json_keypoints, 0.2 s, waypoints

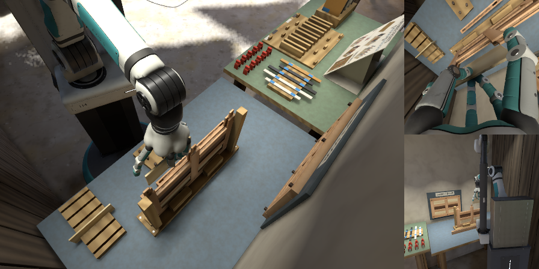R 564 142 364, 1 -2 -100, 93 37 0, 3, tips 0 -10 146, 89 -29 145, 6 8 147, -6 7 147, -89 -29 145. Base. Camera 845 70 934, -46 27 -85, 44 89 5
{"arm": {"points": [563.0, 144.3, 484.1, 553.3, 138.1, 364.1, 575.0, 146.9, 364.1], "thumb": [0.0, -9.8, 146.1], "index": [89.1, -28.7, 144.9], "middle": [6.1, 7.6, 146.5], "ring": [-6.1, 7.4, 147.0], "little": [-88.6, -28.5, 144.9]}, "base": [0.0, 0.0, 0.000]}

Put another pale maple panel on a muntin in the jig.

{"arm": {"points": [563.8, 143.1, 484.1, 554.9, 138.8, 364.1, 573.5, 146.2, 364.1], "thumb": [0.0, 2.4, 138.9], "index": [88.7, -28.6, 145.1], "middle": [-2.4, -2.4, 138.6], "ring": [1.4, -1.1, 140.5], "little": [-89.2, -28.8, 144.8]}}
